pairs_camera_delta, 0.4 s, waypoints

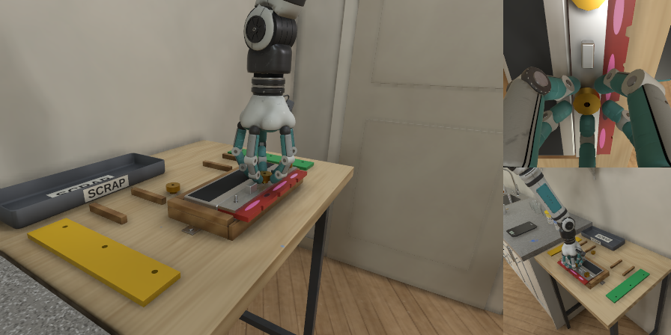R 26 10 576, -2 95 32, 11 32 -94, 35, tips 0 -26 146, 25 -8 146, 15 20 146, -15 21 146, -25 -8 146. Base. Camera 258, 3 -95 -32

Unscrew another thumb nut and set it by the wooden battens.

position x=-1 y=+0 z=+0 rotation rx=-1.3 ry=+46.6 rz=+15.7 grip=+1 thumb thumb_x=+0 thumb_y=-1 thumb_z=+0 index index_x=+0 index_y=+0 index_z=+0 middle middle_x=+1 middle_y=+1 middle_z=+0 ring ring_x=-1 ring_y=+0 ring_z=+0 little little_x=+0 little_y=+0 little_z=+0 | base forward=+0 left=+0 turn_left=+0.0
